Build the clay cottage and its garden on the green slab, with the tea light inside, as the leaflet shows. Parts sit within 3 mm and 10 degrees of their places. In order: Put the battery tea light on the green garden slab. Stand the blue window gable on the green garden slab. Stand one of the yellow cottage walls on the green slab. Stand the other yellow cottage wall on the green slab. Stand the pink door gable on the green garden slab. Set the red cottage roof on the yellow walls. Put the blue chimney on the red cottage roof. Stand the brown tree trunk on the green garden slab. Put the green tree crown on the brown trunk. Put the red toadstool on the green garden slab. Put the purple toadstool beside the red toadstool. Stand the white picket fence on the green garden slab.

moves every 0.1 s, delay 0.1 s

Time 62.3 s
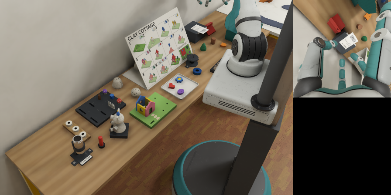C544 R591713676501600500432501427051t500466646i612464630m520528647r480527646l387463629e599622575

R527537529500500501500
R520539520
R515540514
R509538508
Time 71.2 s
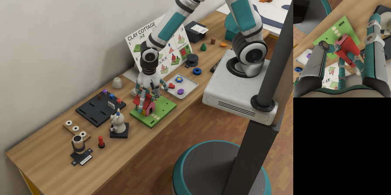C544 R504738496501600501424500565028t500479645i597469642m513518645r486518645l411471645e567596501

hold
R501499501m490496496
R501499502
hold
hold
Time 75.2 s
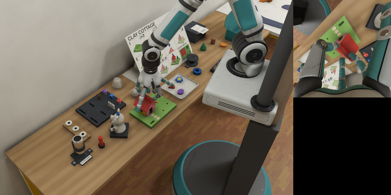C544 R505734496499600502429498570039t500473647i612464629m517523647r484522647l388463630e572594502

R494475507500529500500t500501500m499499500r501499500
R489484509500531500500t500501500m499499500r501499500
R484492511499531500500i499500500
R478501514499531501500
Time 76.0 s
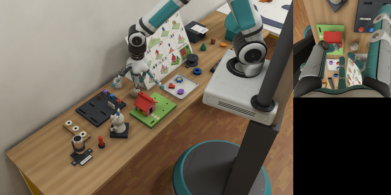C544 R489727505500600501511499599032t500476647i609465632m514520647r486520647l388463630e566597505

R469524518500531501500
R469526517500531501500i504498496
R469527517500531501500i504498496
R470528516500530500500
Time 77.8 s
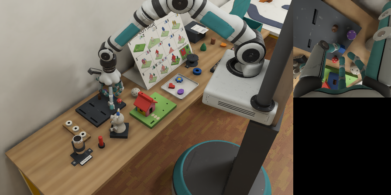C544 R458758521500600500591500541032t500476647i613463629m514520647r486519647l388463630e533626513

R501511499t500505500r503496500
R502506500t500505500m496495500r503496500
Rt500505500m496495500r503495500
R501499501t500505500m496495500r503495500
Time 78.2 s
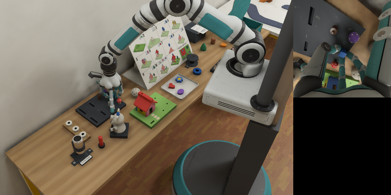C544 R458763521500600500591500541020t500482647i613463629m511515647r489515647l389464631e531629513

Rt500505500m496495500r504495500
Rt500502499m496494499r504495499
Rt500502499m498497498r502498499
R501498500t500506497i498501502m497495496r503497497l499500499
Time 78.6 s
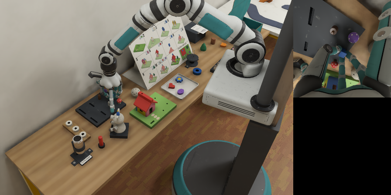C544 R458763521500600500591500541013t500484648i613463629m508511648r491511648l389464631e531629513

R501492500500498500500t500510495i494502505m495494495r504495496l502501502
R503484499500496500500t500511494m494493495r505494495l506502505
R507476496500489500500i494502505l507502506
R511469492500480500500t500509495i494502505m495492495l507502506
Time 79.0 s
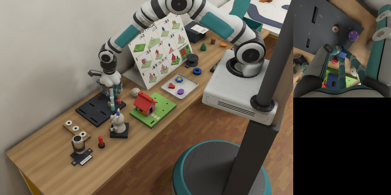C544 R458758520500600500589500546011t500486647i608465633m508511647r492511646l393465634e532627513

R515463489500474500500i494502505l506502505
R518460487500470500500i494502504
R521461486500468500500i494502504
R523464486500467500500i493502504r504495497
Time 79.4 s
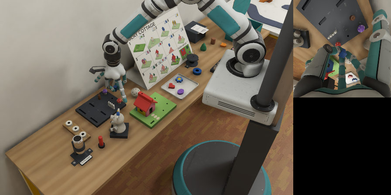C544 R465742515500600500563500578011t500486647i601467639m508511647r492511646l400467640e542615510

R527471486500467500500i493502504
R531479486500468499500i493502504
R533487487500468499500i493502504
R535492488500468499500
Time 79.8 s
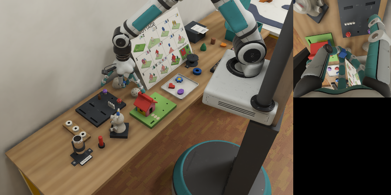C544 R477731509500600500517500599011t500486647i594470643m508511647r492511646l401468641e554604507

R536496489500469499500
R534498490500470500500
R528500492500475500500
R522502494500482499500
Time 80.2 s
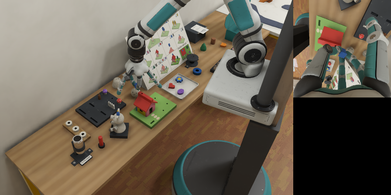C544 R492730504500600501470499596011t500486647i590471645m508511647r492511646l401468641e565597505

R512507497500491499500
R505510499
R501507500
R500502501
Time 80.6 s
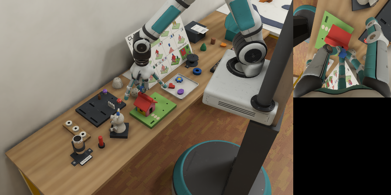C544 R496733503501600501459500591011t500486647i590471645m508511647r492511646l401468641e567596504

hold
hold
hold
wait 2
R502499501499498502500
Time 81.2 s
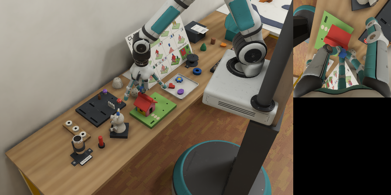C544 R496733503501600501459500591011t500486647i590471645m508511647r492511646l401468641e566597504

R502500502499496503500
hold
R502501500
R502502500
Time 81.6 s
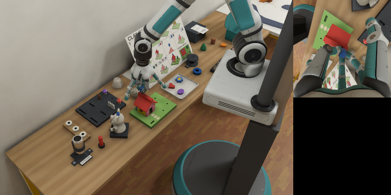C544 R496734504498600500456499590011t500486647i590471645m508511647r492511646l401468641e567596505

R502502500
R501502501
R501503501
R501503500m494491494r505496497
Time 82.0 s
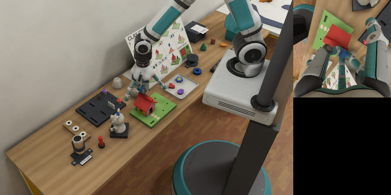C544 R496735504498600500456499590011t500486647i590471645m508511647r492511646l401468641e566597505

R502503500
R502503500
R501502501
R501501501
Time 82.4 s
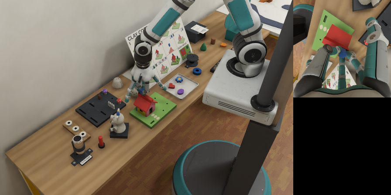C544 R496737503498600500456499590011t500486647i590471645m508511647r492511646l401468641e565597505

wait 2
R501499500t500505498m497495498r502498499l499500500
Rt500500499m500499500r500499500
Rt500499500m500501500r500501500
Rr500501500
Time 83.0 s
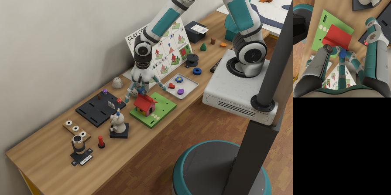C544 R496737503498600500456499590012t500486647i590471645m509512648r491511647l401468641e565597505

Rt500499500m501501500r499501500l501500501
Rr499501500
Rt500495499i502500499m503504499r497504499l500499500
Rt500492500i512496493m505507499r495507500l493498495
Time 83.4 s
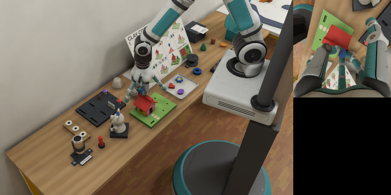C544 R496737503498600500456499590016t500484647i590471645m510513648r490512647l401468641e564597505

Ri513496492l491497493
Ri513496492l493498494
R501497500t500501500i512496491m500501500r500501500l496499496
R501489501i510496492m499499500l496499497
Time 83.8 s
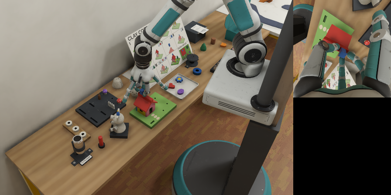C544 R496737503498600500456499590031t500476647i603467637m514519647r486519647l395466636e564597505

R499481501500499501500i508497493
R493476503500497501500l494498495
R486475505500494500500
R475485508500489499500l496499497
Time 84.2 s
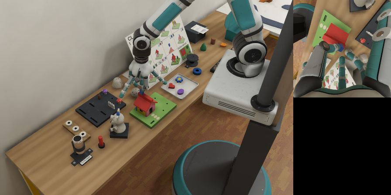C544 R494729504497600500453499588028t500478647i612463630m513518647r487518647l392465634e569595505

R466497510500484499500l496499496
R460506513500478500500
R457510515501474500500l496499496
R458514515501472500500l498499498
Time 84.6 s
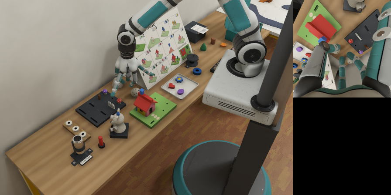C544 R478728509499600499430500572028t500478647i612463629m513518647r487518647l390465632e560600506

R460517515501471501500
R461520514500470501500l498499497
R463523513500469500500l496499496
R464525512501470500500
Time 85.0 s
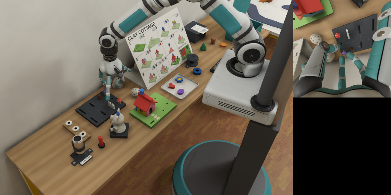C544 R459737515500600499406500534028t500478647i612463629m513518647r487518647l391465632e544613509

R466526512501471501500l498499498
R472523510500475501500l498499498
R478520508500480501500
R487515504500488501500l496499496
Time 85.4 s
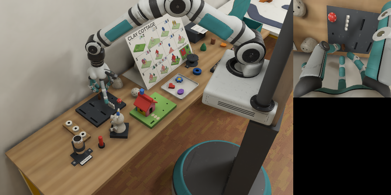C544 R444748519501600499400501493028t500478647i612463629m513518647r487518647l390464632e531629512

R496511502
R500505501500499501500
R501501500
Rl498499497
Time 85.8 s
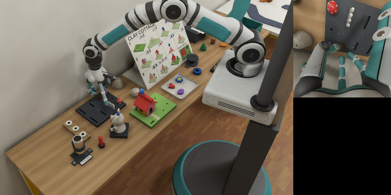C544 R442753520500600499401500485028t500478647i612463629m513518647r487518647l390465632e528635513

hold
hold
Rl498499498
Rl498499498
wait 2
R502508501l496499496
R502517501t500502500m499498500r501498500l495499496
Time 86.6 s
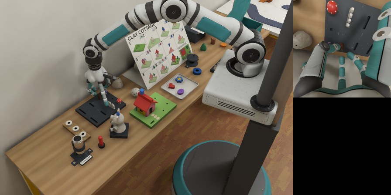C544 R442753520500600499401500485028t500478647i612463629m513518647r487518647l392465633e528635512

R501520501t500505500m497496500r503496500
R501517501501500500500t500505500m497496500r503496500
R501509501t500505500m497496500r503496500l497499497
Rt500505500m497495500r503496500
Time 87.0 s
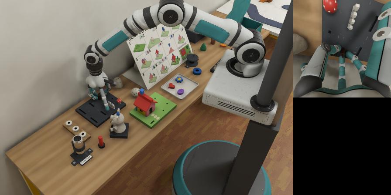C544 R442762520501600500401501485020t500483647i612463629m511515647r489515647l389464631e525640513

Rt500505500m497495500r503496500
R502499500t500505500m497495500r503495500
Rt500501500m499499500r503495500
Rt500502499m498498499r501498499
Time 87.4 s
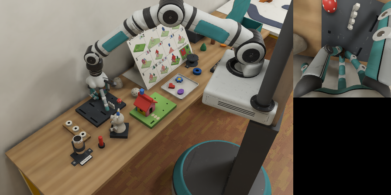C544 R442762520500600500401500485011t500487648i612463629m508511648r492511648l389464631e525640513

R502499501t500506496i498501502m496495496r503496496l499499499
R502493501500499500500t500511494i495502505m494492495r505494495l502500502
R505484500500496500500t500509495i494502505m495493495l506502505
R512474499500489500500i494502505l508503506
